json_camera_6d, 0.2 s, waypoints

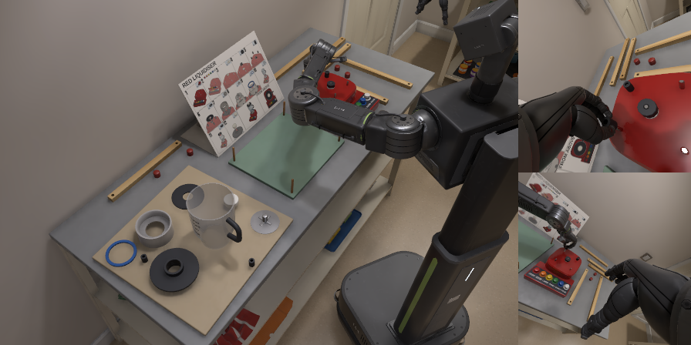R 554 -501 1473, 1 67 74, -69 -53 49, 81, tips 13 -10 103, 18 89 104, 3 90 105, -11 90 102, -24 88 86. L 215 -362 1750, 1 67 74, 19 72 -66, 11, tips 13 -27 104, 20 -51 105, 5 -51 105, -9 -36 47, -18 -35 43. Base. Camera 2051, -1 -67 -74
{"right": {"position": [0.554, -0.501, 1.473], "rotation": [-0.721, 0.520, -0.457, -0.692, -0.528, 0.492], "gripper": 0.081, "thumb": [0.013, -0.010, 0.103], "index": [0.018, 0.089, 0.104], "middle": [0.003, 0.090, 0.105], "ring": [-0.011, 0.090, 0.102], "little": [-0.024, 0.088, 0.086]}, "left": {"position": [0.215, -0.362, 1.750], "rotation": [0.981, -0.153, 0.120, 0.193, 0.723, -0.663], "gripper": 0.011, "thumb": [0.013, -0.027, 0.104], "index": [0.020, -0.051, 0.105], "middle": [0.005, -0.051, 0.105], "ring": [-0.009, -0.036, 0.047], "little": [-0.018, -0.035, 0.043]}, "base": [0.000, 0.000, 0.000]}

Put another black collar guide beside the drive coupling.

{"right": {"position": [0.554, -0.501, 1.473], "rotation": [-0.721, 0.520, -0.457, -0.692, -0.528, 0.492], "gripper": 0.081, "thumb": [0.013, -0.010, 0.103], "index": [0.018, 0.089, 0.104], "middle": [0.003, 0.090, 0.105], "ring": [-0.011, 0.090, 0.102], "little": [-0.024, 0.088, 0.086]}, "left": {"position": [0.214, -0.360, 1.752], "rotation": [0.981, -0.153, 0.120, 0.193, 0.723, -0.663], "gripper": 0.000, "thumb": [0.013, -0.034, 0.102], "index": [0.019, -0.050, 0.105], "middle": [0.005, -0.046, 0.103], "ring": [-0.009, -0.036, 0.047], "little": [-0.018, -0.034, 0.043]}, "base": [0.000, 0.000, 0.000]}
